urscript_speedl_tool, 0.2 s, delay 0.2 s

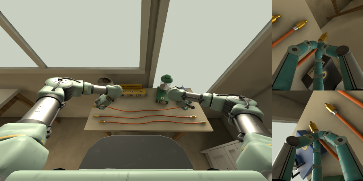R 398 614 386, 69 72 7, -72 69 -6, 3, tips 0 -8 145, 10 3 148, -9 3 147. L -291 613 388, -69 73 0, -73 -69 -2, 3, tips 0 8 145, 10 -3 147, -10 -3 147. Base. Head 0 48. Camera 1523, 0 75 67, 100 0 0

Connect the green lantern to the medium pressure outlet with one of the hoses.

speedl(in_tool([0.000, 0.010, -0.116, -0.49, 0.07, 0.54]), a=5) # right
rq_move(255) # right
set_thumb([0.000, 0.011, -0.005]) # right
set_index([-0.011, -0.006, -0.006]) # right
set_middle([0.011, -0.006, -0.005]) # right
speedl(in_tool([-0.025, -0.088, -0.172, 0.50, 0.07, -0.46]), a=5) # left
rq_move(253) # left
set_thumb([0.000, -0.006, -0.005]) # left
set_index([-0.010, 0.005, -0.010]) # left
set_middle([0.010, 0.005, -0.010]) # left
set_base([0.000, 0.000, 0.00])
set_head([0.00, 0.00])
